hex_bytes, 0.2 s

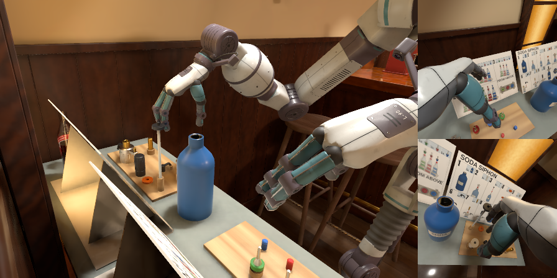R -66 285 760, 1 100 0, -93 1 -37, 81, tips 22 7 153, 30 108 155, 6 109 154. L 152 221 356, -31 87 38, 85 8 52, 119, tips 21 14 152, 30 -130 154, 6 -130 154. Base. Camera 498, 1 40 91, 100 -3 0

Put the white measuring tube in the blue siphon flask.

7C0809A648097EE7F77AC80084F7FF8007A68008007A780095C84AA2C88FA4674E000800800800800800800800800800800800800
